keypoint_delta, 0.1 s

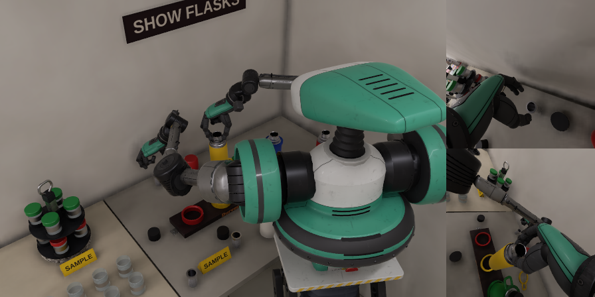R -47 802 1145, 0 100 0, -98 0 19, 26, tips 15 26 124, 24 66 126, 6 67 124, -10 42 56, -22 42 51. L -292 1015 1273, 1 100 0, 100 -1 -2, 54, tips 15 -13 125, 24 -81 125, 6 -81 125, -10 -41 66, -21 -39 60. Base. Camera 1116, -2 60 80, 100 3 0

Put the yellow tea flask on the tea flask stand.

R501546500484499503513499497t503527491i498485495m500488495r500499501l500500500 L501500500503500499494499499t500500500i500500500m500500500r500500500l500500500 B500500500
